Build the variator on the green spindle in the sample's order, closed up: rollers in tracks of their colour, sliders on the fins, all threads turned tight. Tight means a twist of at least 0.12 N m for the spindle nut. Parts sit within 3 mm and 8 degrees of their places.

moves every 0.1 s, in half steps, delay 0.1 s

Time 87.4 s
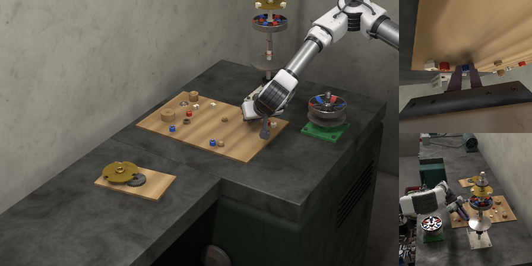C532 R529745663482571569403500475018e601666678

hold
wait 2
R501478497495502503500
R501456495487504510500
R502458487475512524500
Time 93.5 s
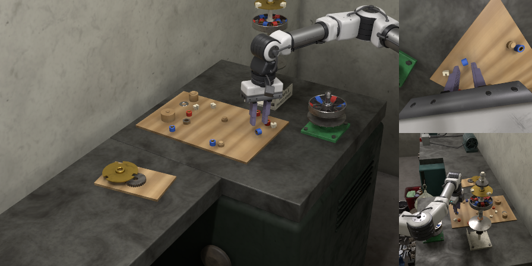C532 R531738644495600496408494462027e615681690

R500498500505482492500
R500500500502492496500
hold
hold
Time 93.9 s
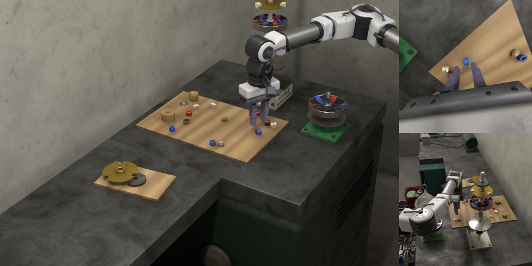C532 R532738645500600500413500451027e611679688

hold
R497512499501504502500
R496524500501508502500
R496528500e498522501
R498524501
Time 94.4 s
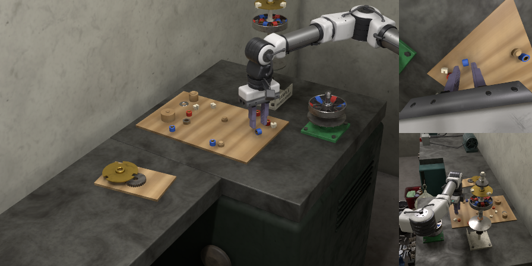C532 R531740645500600500412500453027e611680688

R500514500
hold
hold
R500500500500500500497
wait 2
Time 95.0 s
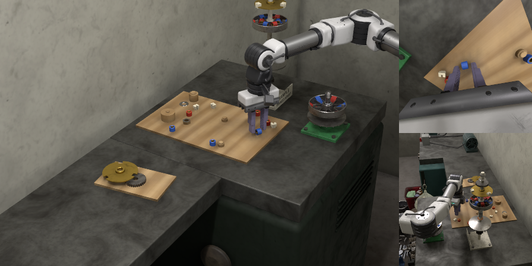C532 R531744645499600500411500454027e611683688

hold
R500500500500500500497
hold
R500500500500500500497
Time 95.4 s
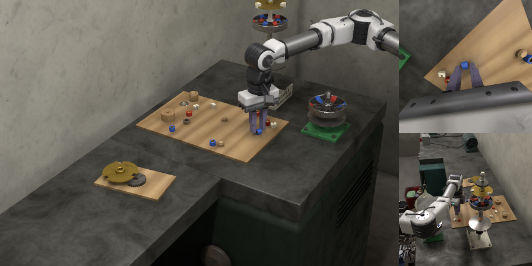C532 R531744645499600500411500454021e611683688

hold
R500500500500500500497
hold
R500500500500500500497
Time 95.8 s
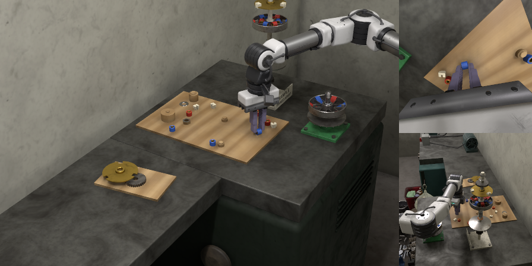C532 R531744645499600500411500454015e611683688

hold
R500500500500500500497
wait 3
R512476505
R528450509
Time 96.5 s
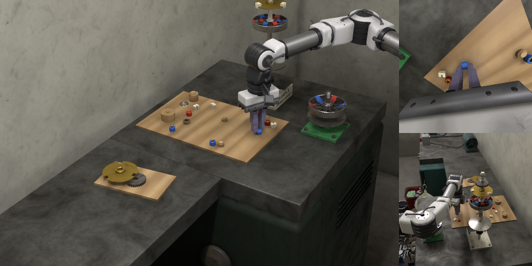C532 R531744645499600500411500454014e611683688

R553440515
R576440522
R587442525
R591444528501502497500
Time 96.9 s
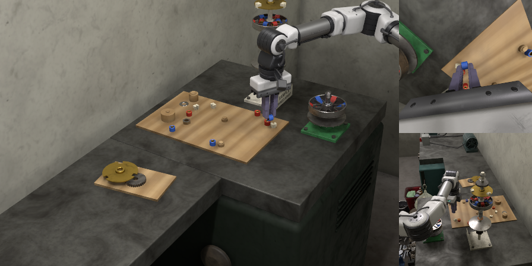C532 R542732648499600500411499454014e621676693

R592446527
R592450527
R592468527
R590488526
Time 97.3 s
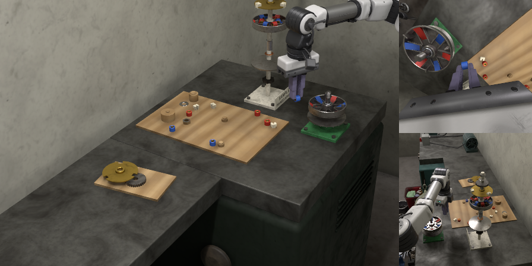C532 R561720654499600500411500455014e640671697

R571506521
R548514514
R525512506
hold
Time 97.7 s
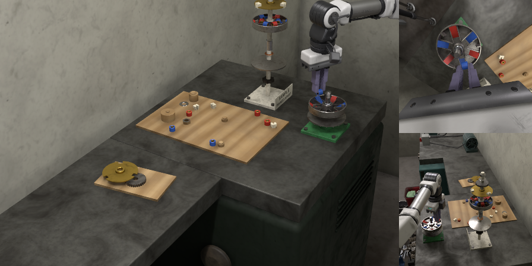C532 R577720658500600500411500455014e657672699

hold
hold
R500504500
R502508499500502500500
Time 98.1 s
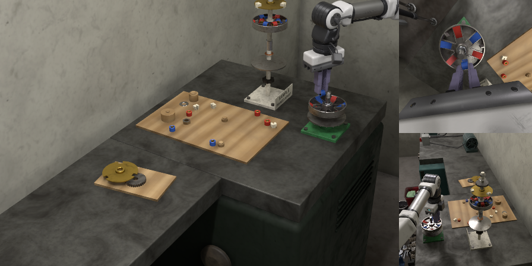C532 R578720658500600500411500455014e658673699

R501510497
R501510497
R501510497
R502510499
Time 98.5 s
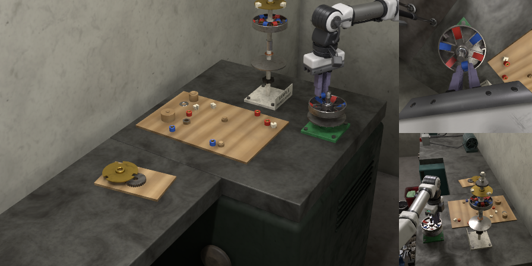C532 R578723658500600500410500456014e658673699

R500510500
R500510500
R500508500
R500506500
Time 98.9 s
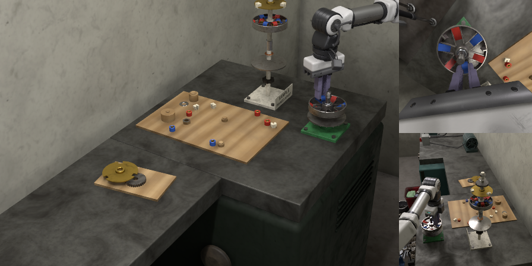C532 R578725658500600500410500456014e658674699

R500506500
R500506500
R500506500
R500506500
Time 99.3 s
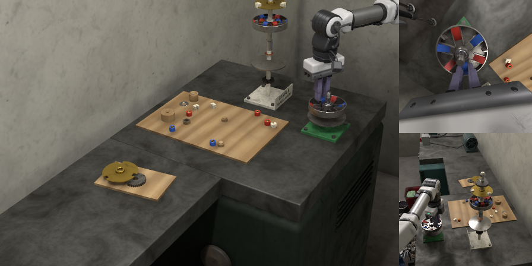C532 R578726658500600500410500456014e658675699

R500506500
R500506500
R500508500
R500500500
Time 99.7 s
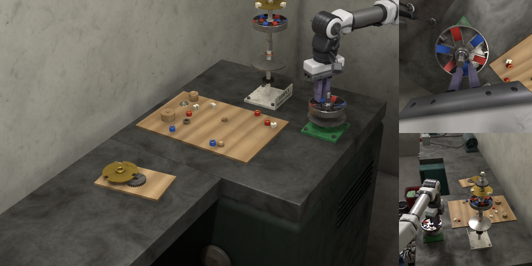C532 R578727658500600500410500456014e658676699

hold
hold
hold
hold
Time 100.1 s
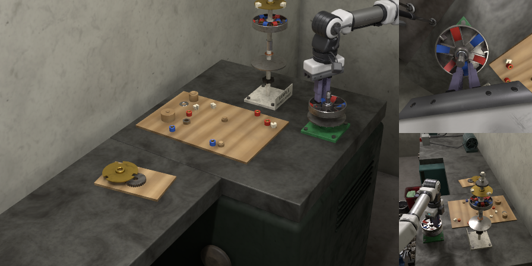C532 R578727658500600500410500456014e658676699

hold
R498500501500500500507
hold
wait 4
R502488499
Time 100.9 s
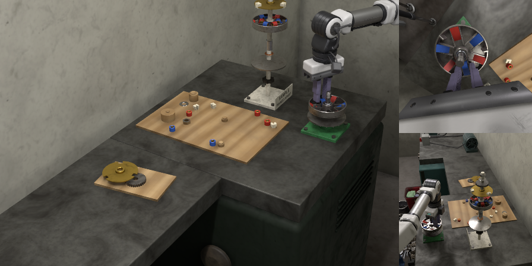C532 R578727658500600500410500456021e658676699

R502468499
R483460507506500503511
R454466516519500509500
R427488522531498517500
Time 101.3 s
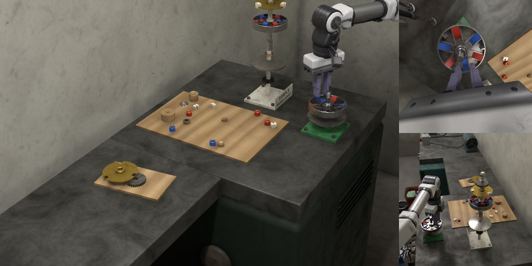C532 R577721658499600502410500456021e657672699

R414516528537496520500
R411536530538496522500
R411544530539498523500
R412546529538498522500
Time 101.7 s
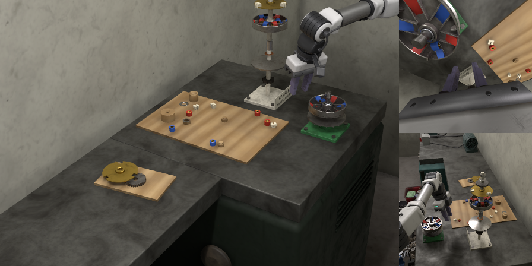C532 R559723664486595527411500454031e644667697

R414546528538498522500e426510485
R422544525536498521500e430516483
R431540520531498517500e437518484
R446530515524498514500
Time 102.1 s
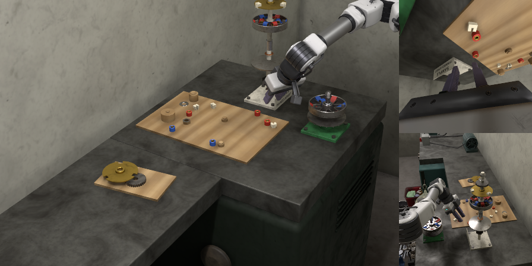C532 R543732669473583549412500453031e628668694

R464522510517498509500
R481512507510498506500
R492506502
hold
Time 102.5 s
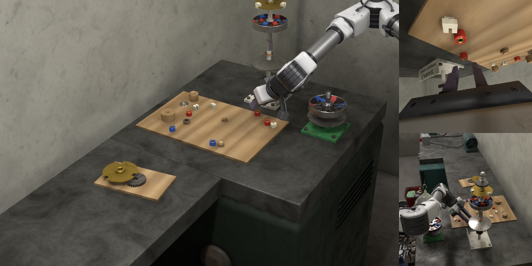C532 R533738673466571561413500451031e620670691

hold
hold
R502502499
R502506496
R504508495
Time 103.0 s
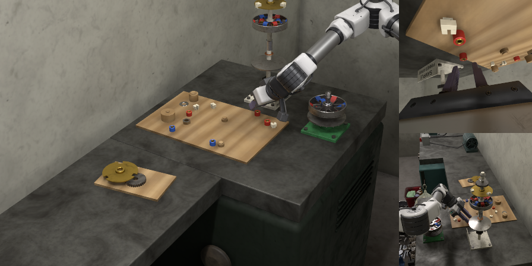C532 R533739672466571562413500451031e620671691

R503508494
R503508494
R503510494
R502510496
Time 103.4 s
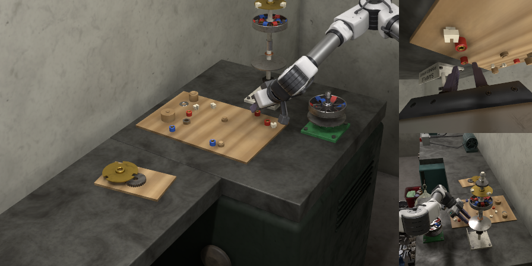C532 R533740671465571562413500451031e619671691

R502510499
R500512500
R500512500
R500512500
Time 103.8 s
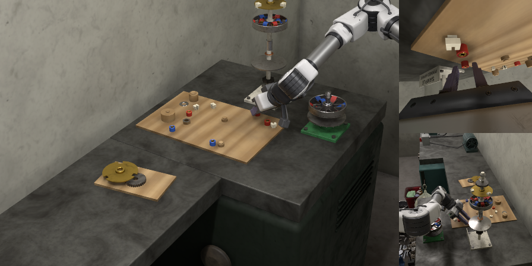C532 R533743671466571562413500451031e619673691

R500512500
R500512500
R500510500
R500500500
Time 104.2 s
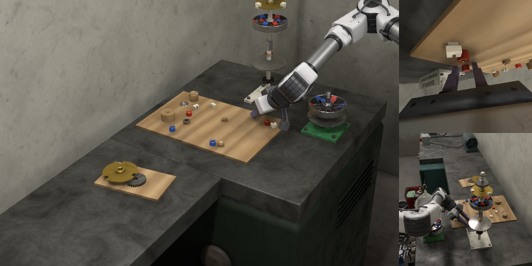C532 R533745671465571562413500451032e618674691

hold
hold
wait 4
R500500500500500500497
hold
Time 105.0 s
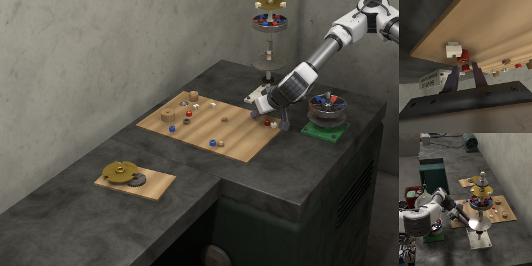C532 R534745671466571562413500451031e618674691

hold
R500502500500500500497
hold
R500502500500500500497
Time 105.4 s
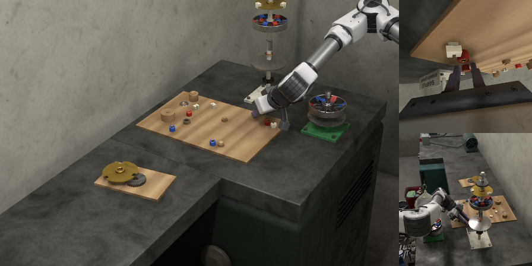C532 R534745671465571562413500451025e618674691

hold
R500502500500500500497
hold
R500502500500500500497
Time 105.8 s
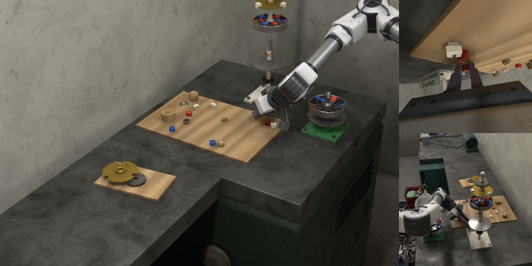C532 R534745671465571562413500451020e618674691

hold
R500502500500500500497
hold
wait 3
R500480496495498496500
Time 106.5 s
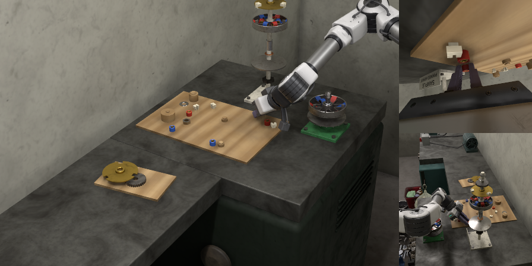C532 R534745671465570562413500451017e618674691

R498460489489498490500
R497460476475498478500
R497474460463496464500
R497488451455494459500e484514496
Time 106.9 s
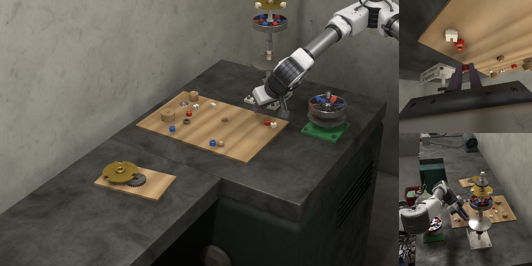C532 R533738667474582551414504450017e619670691

R497496448452494461500
R498502450452494461500
R500504449452492461500
R499506447450492462500
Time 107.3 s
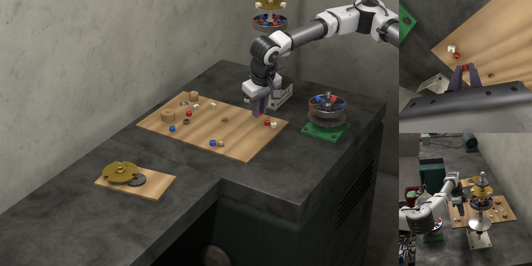C532 R533737656500598518418510443017e614674689

R497506448450492462500
R499510447448492463500
R499510447448494463500
R498510450449494465500
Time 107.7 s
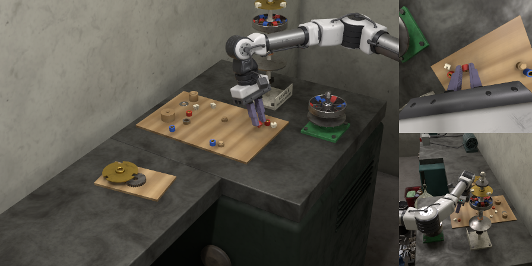C532 R532739644527594480425508435017e604684684

R498508453451494468500e453506463
R497508460459496473500e461490465
R497502472468498482500e467504471
R498502485482498490500e483514482
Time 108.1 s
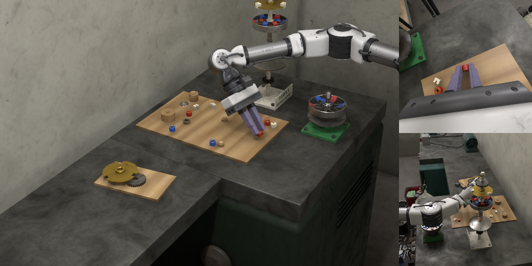C532 R532741635547574453428502430017e594688676

R500502496e491502493
hold
hold
hold
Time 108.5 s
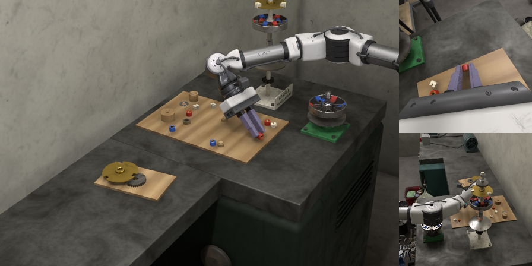C532 R532741634550571450429500430017e592690674

R500504500
R500506500
R500508500
R500508500
R500508500
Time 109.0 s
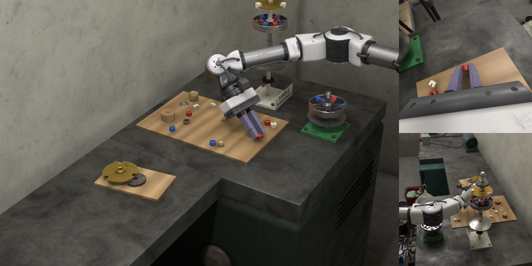C532 R532742634550571450429500430017e592690674

R500506500
R500506500
R500508500
R500508500
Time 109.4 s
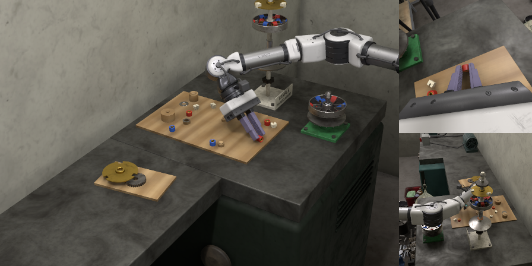C532 R532743634550571450429500430017e592691674

R500500500
hold
hold
hold
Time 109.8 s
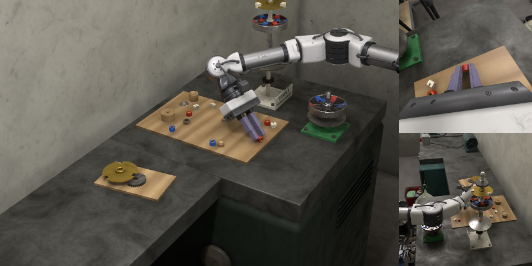C532 R532743634550571450429500430017e592691674

hold
hold
R500500500500500500510
hold
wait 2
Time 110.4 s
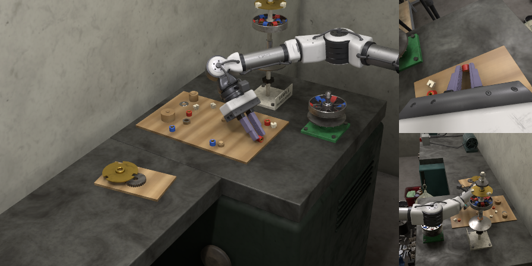C532 R532743634550571450429500430026e592691674

hold
hold
R500494500503504501500
R500482500511510498500
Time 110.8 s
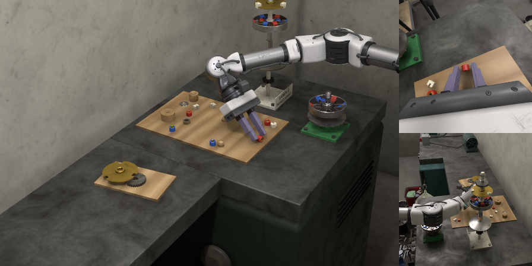C532 R532743634550571450429500430027e592691674

R500476500521520497500
R500482500534532494500
R501492502541540494500
R501496502542544496500
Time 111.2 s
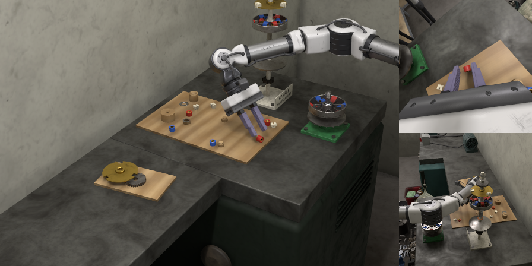C532 R532739634543579456417515446027e594685676

R501496502541548499500
R501496502539548500500
R501498502536550502500
R499500503535552505500e521444504
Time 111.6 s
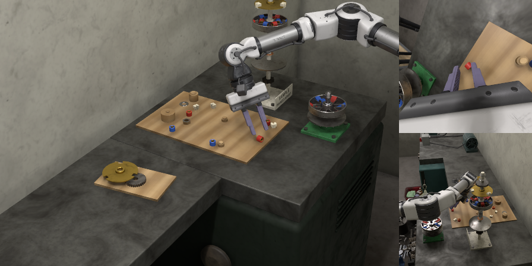C532 R532739634531590469405527484027e599674679

R499500503534552506500
R501498502530552508500
R501500502528554509500
R499500503528556512500e517470501
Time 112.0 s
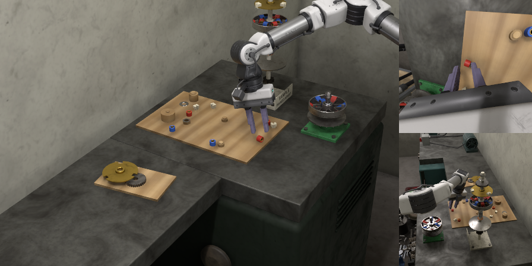C532 R532739635518597481405522523027e603662679

R499500503526554513500e516500511
R499500503520550514500e513504511
R499498503514540512500e511498507
R500498500510526508500e505502504
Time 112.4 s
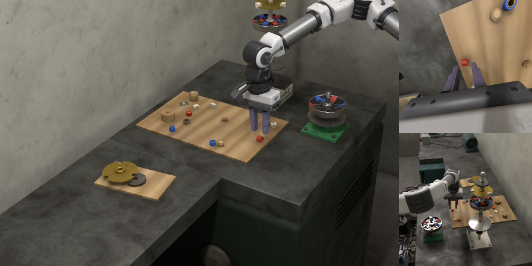C532 R532739635503600496423505564027e607659681

R500500500505514504500
hold
hold
hold
R506512499502500499500
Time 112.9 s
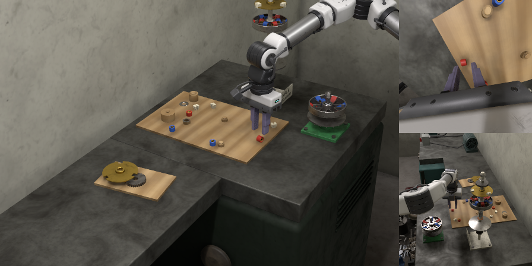C532 R532738635499600499430500571027e608659681

R508522498
R505524497502498499500
R502522499
hold
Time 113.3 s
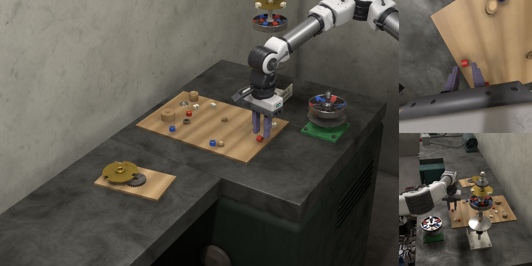C532 R533742635500600500429500571027e607660681

R500504500
hold
R500500500500500500497
hold
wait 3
